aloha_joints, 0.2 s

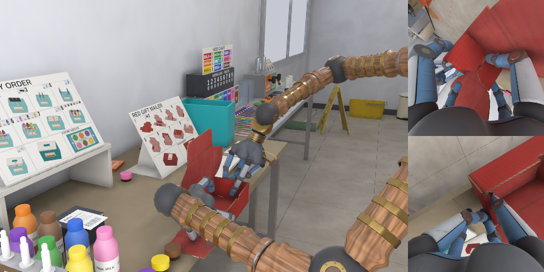R joints 45 82 -110 109 61 -55 52, 696 -109 813, 31 23 -92, 87 33 37, 0, tips 0 25 160, 36 4 190, -3 30 187, -32 4 190. L joints 53 39 -69 85 90 -77 -73, 708 119 814, 6 -84 -54, 0 54 -84, 98, tips 0 45 179, 82 1 181, 0 -73 179, -68 1 179. Torso joints 300. Base. Camera 265 1082 1377, 40 -87 -29, -91 -42 0
[0.933, 0.681, -1.208, 1.478, 1.577, -1.352, -1.281, 0.50, 0.000, 0.045, 0.179, 0.082, 0.001, 0.181, 0.000, -0.073, 0.179, -0.068, 0.001, 0.179, 0.785, 1.429, -1.924, 1.909, 1.062, -0.958, 0.910, 0.00, 0.000, 0.025, 0.160, 0.036, 0.004, 0.190, -0.003, 0.030, 0.187, -0.032, 0.004, 0.190, 0.300, 0.000, 0.000, 0.000]

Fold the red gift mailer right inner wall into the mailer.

[0.931, 0.676, -1.206, 1.466, 1.586, -1.353, -1.295, 0.52, 0.000, 0.049, 0.180, 0.075, 0.001, 0.182, 0.000, -0.072, 0.178, -0.055, 0.002, 0.177, 0.803, 1.401, -1.943, 1.942, 0.946, -0.957, 0.972, 0.00, 0.000, 0.026, 0.159, 0.018, 0.006, 0.185, 0.014, 0.029, 0.186, -0.032, 0.004, 0.190, 0.300, 0.000, 0.000, 0.000]
